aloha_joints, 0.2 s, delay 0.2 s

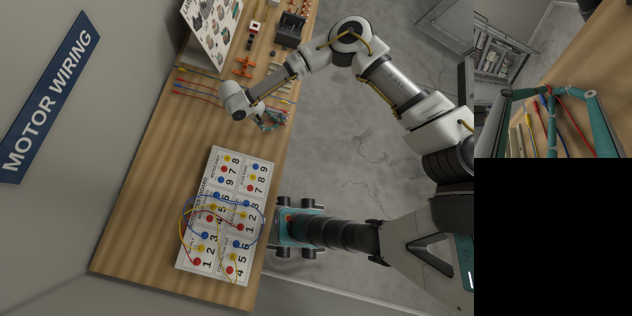R joints 83 59 -116 89 109 -103 26, 314 -457 11, -77 -2 -64, 64 1 -77, 10, tips 0 -20 199, 8 1 197, -6 1 196. Torso joints 427. Base. Camera 565 -60 847, -10 -25 -96, -99 -7 12
[1.453, 1.030, -2.024, 1.550, 1.910, -1.793, 0.461, 0.06, 0.000, -0.020, 0.199, 0.008, 0.001, 0.197, -0.006, 0.001, 0.196, 0.427, 0.000, 0.000, 0.000]

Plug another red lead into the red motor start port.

[1.534, 1.063, -2.027, 1.617, 1.941, -1.841, 0.501, 0.06, 0.000, -0.020, 0.199, -0.006, 0.000, 0.192, 0.008, 0.000, 0.191, 0.425, 0.000, 0.000, 0.000]
